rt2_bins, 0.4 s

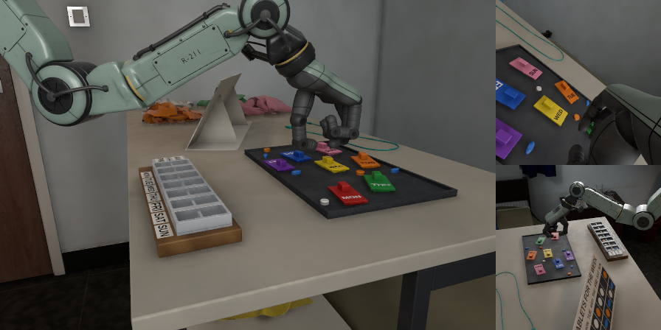R 713 -160 64, -1 0 -100, 99 13 -1, 12, tips 22 34 128, 23 79 131, 8 52 89, -13 48 79. Base. Camera 448 -745 230, 20 94 -29, 98 -22 -3

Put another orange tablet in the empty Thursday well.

0 183 133 119 128 128 128 227 128 128 128 128 128 128 128 128 128 128 128 128 128 128 128
